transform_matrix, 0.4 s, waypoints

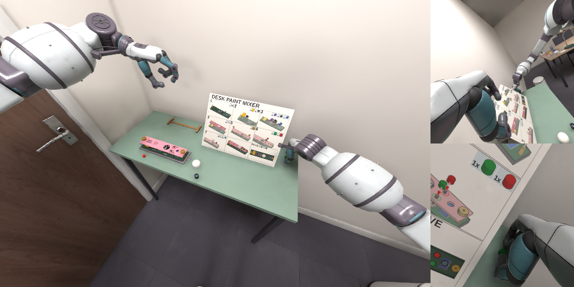R 733 -308 2, 2 0 -100, 96 -29 2, 14, tips 24 34 133, 26 82 135, 9 54 93. L 711 279 384, 1 -42 -91, -1 91 -42, 20, tips 24 -30 133, 25 -87 135, 9 -54 92. Base. Head 9 48. Camera 192 12 646, 67 11 -74, 16 -99 0
right matrix: 0.286 0.958 0.021 0.733 0.958 -0.286 -0.003 -0.308 0.003 0.021 -1.000 0.002; gripper: 0.014; thumb: 0.024 0.034 0.133; index: 0.026 0.082 0.135; middle: 0.009 0.054 0.093
left matrix: -1.000 -0.010 0.013 0.711 -0.015 0.908 -0.420 0.279 -0.008 -0.420 -0.908 0.384; gripper: 0.020; thumb: 0.024 -0.030 0.133; index: 0.025 -0.087 0.135; middle: 0.009 -0.054 0.092
base: 0.000 0.000 0.000
head: 0.158 0.832

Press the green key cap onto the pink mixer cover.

right matrix: 0.286 0.958 0.021 0.733 0.958 -0.286 -0.003 -0.308 0.003 0.021 -1.000 -0.001; middle: 0.009 0.054 0.094
left gripper: 0.021; thumb: 0.024 -0.029 0.133; index: 0.026 -0.087 0.136; middle: 0.009 -0.054 0.093
head: 0.156 0.833
